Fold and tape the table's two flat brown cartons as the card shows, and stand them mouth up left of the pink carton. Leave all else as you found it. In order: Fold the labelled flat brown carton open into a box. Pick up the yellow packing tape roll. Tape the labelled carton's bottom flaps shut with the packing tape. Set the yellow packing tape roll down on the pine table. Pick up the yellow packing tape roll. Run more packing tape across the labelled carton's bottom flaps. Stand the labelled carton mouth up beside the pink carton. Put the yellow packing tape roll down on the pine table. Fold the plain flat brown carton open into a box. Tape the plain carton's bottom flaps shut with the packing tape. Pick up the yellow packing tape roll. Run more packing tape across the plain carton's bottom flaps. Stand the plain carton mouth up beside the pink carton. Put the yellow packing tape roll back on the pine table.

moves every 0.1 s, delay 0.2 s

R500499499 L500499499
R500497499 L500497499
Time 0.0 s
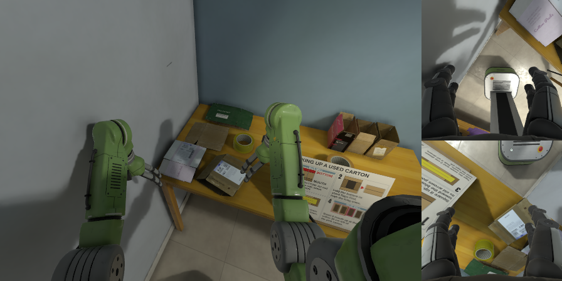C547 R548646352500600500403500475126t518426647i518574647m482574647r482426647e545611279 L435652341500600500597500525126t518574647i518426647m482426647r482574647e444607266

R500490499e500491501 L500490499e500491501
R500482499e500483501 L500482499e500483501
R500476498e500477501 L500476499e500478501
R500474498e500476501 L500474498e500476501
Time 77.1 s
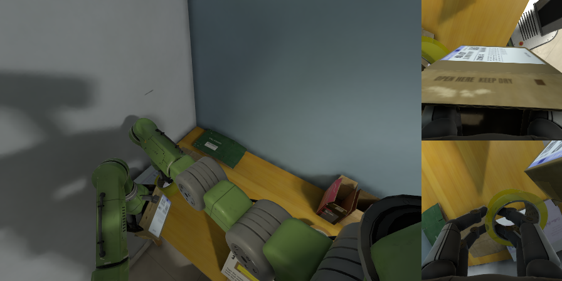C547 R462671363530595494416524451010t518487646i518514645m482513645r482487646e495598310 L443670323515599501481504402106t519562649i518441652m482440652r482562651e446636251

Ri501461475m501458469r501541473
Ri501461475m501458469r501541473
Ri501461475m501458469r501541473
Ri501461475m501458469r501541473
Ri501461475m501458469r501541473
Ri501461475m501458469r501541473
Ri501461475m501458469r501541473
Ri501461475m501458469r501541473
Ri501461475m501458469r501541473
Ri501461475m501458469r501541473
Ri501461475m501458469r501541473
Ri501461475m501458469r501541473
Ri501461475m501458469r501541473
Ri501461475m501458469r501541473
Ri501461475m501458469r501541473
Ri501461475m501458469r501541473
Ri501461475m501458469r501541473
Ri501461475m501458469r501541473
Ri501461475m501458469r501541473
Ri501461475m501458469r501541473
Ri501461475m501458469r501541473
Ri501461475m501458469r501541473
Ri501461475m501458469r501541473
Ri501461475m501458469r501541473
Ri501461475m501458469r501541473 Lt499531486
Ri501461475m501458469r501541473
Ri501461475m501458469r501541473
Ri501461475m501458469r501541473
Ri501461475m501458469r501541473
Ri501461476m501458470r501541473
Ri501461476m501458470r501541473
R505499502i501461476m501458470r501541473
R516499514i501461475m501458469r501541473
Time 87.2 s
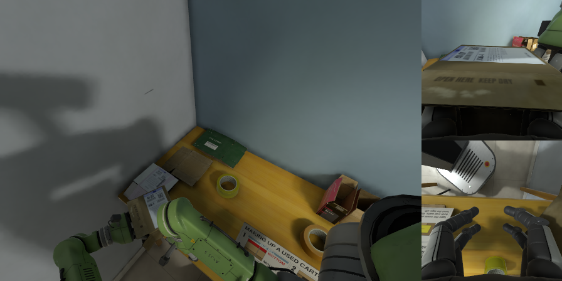C547 R481677298500600500413500549043t518470647i518530647m482529646r482470646e543631256 L452668321585516550551500414106t518562649i518441652m482440652r482562651e448641232

R516500528500447499500
R506500531501445499500e489488511
R496499531501446500500m500499500e485488517 Le500499500
R490499530501450500500e482491521
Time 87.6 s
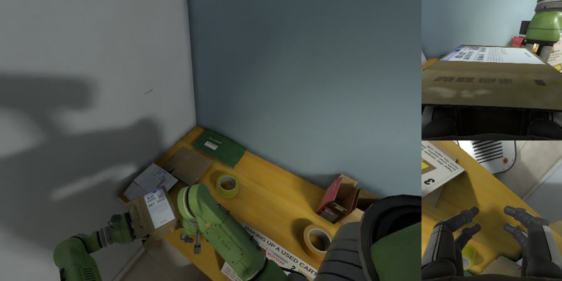C547 R490678311500600500403500474043t518470647i518530647m482531646r482470646e543626257 L452668321585517550551500414106t518562649i518441652m482440652r482562651e447641232

R487500528501469500500e481496522
R485498527501489500500e481496523
R485499526m500501500e482497523
R485498526
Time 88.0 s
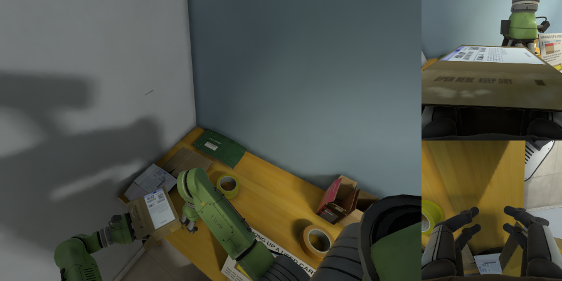C547 R487679322500600500433500426043t518470647i518530647m482529646r482470646e537624264 L452669321585516550551500414106t518562649i518441652m482440652r482562651e448642232

R486499526501499500500
R485499527501496501500
R484499529500492501500
R483499530500488500500
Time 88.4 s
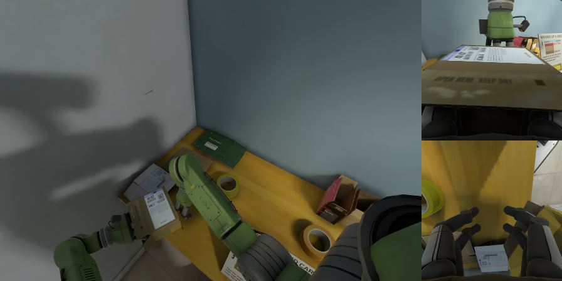C547 R480678334501600500435500424043t518470647i518530647m482529646r482470646e529622275 L452669321585517550551500414106t518562649i518441652m482440652r482562651e448642232

R481499532501483500500
R480499533501477501500
R479499528501466501500
R479499522501457501500 Lt500532485
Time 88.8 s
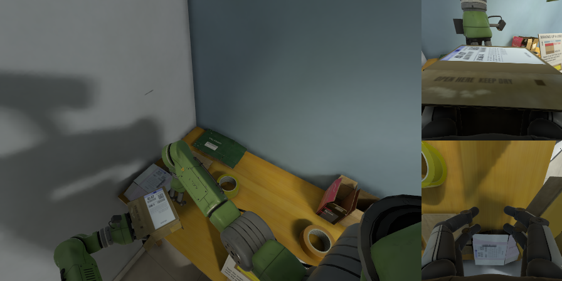C547 R471679350501600499454500411043t518470647i518530647m482530646r482470646e517617291 L452669320585517550551500414106t518562649i518441652m482440652r482562651e448642232

R476499514501452501500
R473499507501450501500
R470499498501450501500
R469499490501453501500
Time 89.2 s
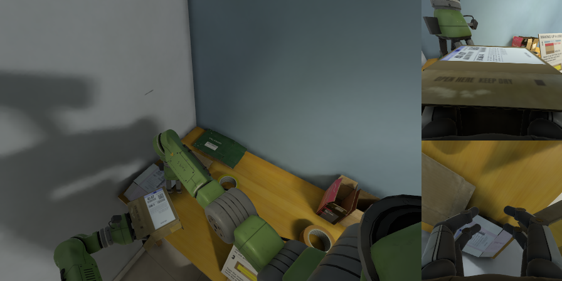C547 R463678358500600499507499400043t518470647i518530647m482530646r482470646e510611298 L452669320585517550551500414106t518562649i518441652m482440652r482562651e448642232

R474499487501469501500
R479499486500487501500
R481500484
R484501487501501500500
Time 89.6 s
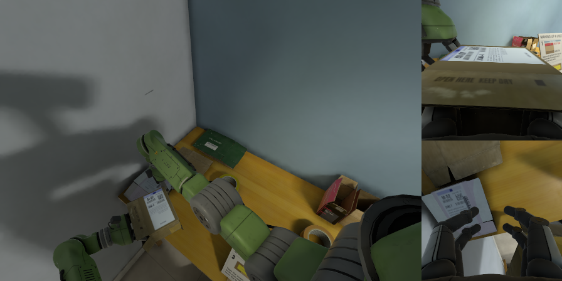C547 R450678356500600500567500426043t518470647i518530647m482528646r482470646e502605300 L451669320585516551551500414106t518563649i518441652m482441652r482562651e449642231

R488501498m500504500
R494499511t500498500i500503500m500507500r500497500
R511489525t500494500i500506500m500509500r500494500e502498514 Le499499501
R528480533i500506500m500506500e512499516
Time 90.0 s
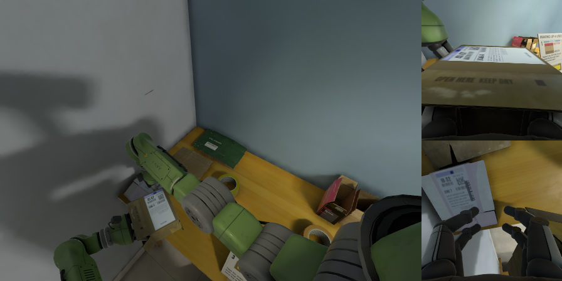C547 R443678354500600499568499427043t518470647i518530647m482529646r482470646e498604301 L452669320585516550551500414106t518563649i518441652m482441652r482563651e448642232

R536476533
R537476530500501500500 L501497500499500503500t501531486
R537478523500507500500 L493489506493501516500
R538479515500516500500 L485481514486501530500
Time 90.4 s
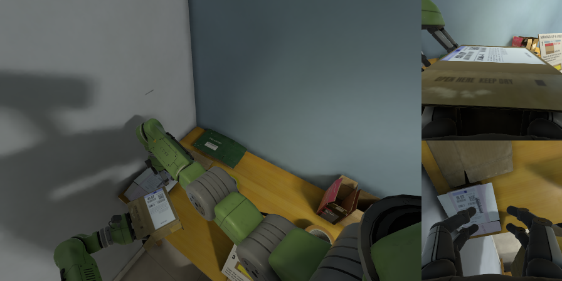C547 R454670368499600500568500426055t518465647i518535647m482536646r482465646e503601308 L452669320585517550551500414106t518563649i518441652m482441652r482563651e448641231

R541480504500526499500 L482477518482501536500
R544481496500534499500 L481475519481501537500
R545483490500538499500 L481475519481502538500
R544484487499539499500 L482476519482502538500t500530486
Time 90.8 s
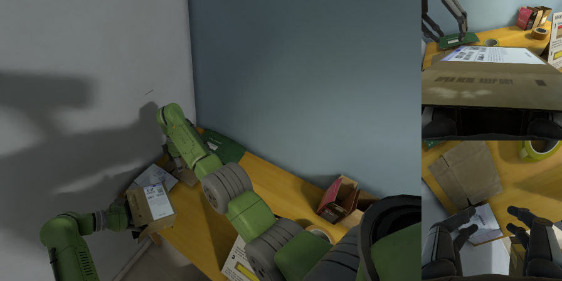C547 R471661373499600500543501410055t518464647i518536647m482536646r482465646e514603306 L445662326569561540548503412106t519563649i518441652m482440652r482562651e443635240

R543485485499539499500e523503483 L483477520482501537500e496485526
R543485485499539499500 L483478520482501537500
R542485485499539499500 L483479521481501537500
R542485485499539499500 L485480518482501535500
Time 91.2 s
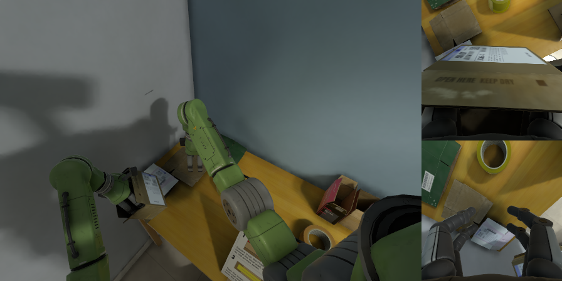C547 R489655368499600501486501401055t518464647i518536647m482536646r482465646e524607298 L435654334524596517544505411106t519563649i518441652m482440652r482562651e441624259

R543485485499539500500 L492487510489501523500
R543484485499539500500 Lt500530487
R542484484499539499500 Lt500529487
R539485485498536499500
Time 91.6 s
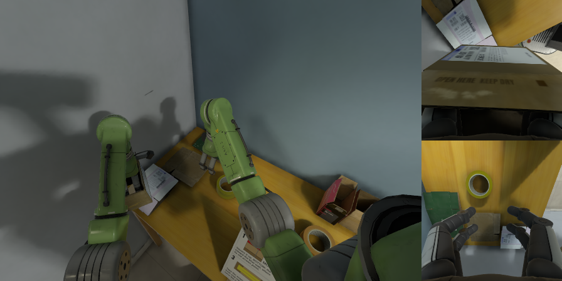C547 R506649362499600502440501420055t518464647i518536647m482536646r482465646e531608291 L428648340485599497542503409106t519563649i518441652m482440652r482562651e445613270

R524491491498522499500 L499500498
R508497497499508499500
hold
L500500500
